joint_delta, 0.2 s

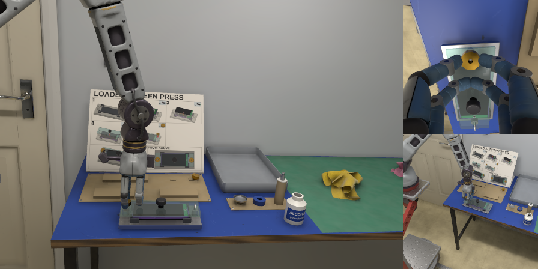R joints 72 42 121 1 17 -69, 388 -434 59, 0 1 -100, 100 -6 0, 20, tips 18 -18 146, 18 18 146, -18 5 142, -18 -6 142. Torso joints 487. Base. Camera -488 -453 540, 94 -17 -31, -15 -99 8

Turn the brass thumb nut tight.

R508495513490490812485t500518493i500475489m500487493r500513493 B500500500
